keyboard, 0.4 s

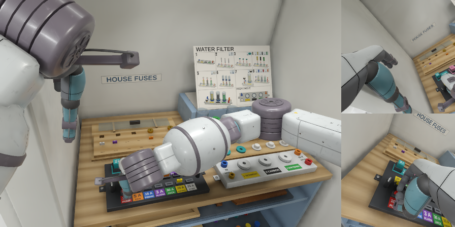R -105 617 515, -10 99 3, -19 -5 98, 0, tips 23 45 132, 27 69 136, 9 56 79. L -191 240 400, -19 96 18, 34 24 -91, 119, tips 22 14 152, 30 -130 154, 6 -130 154. Base. Camera 650, 4 52 85, 100 -7 0

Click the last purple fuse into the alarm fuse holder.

R> a5 r26 w15 q1 j1 z10 thumb 1 -4 2 index -1 7 0 middle 0 0 10
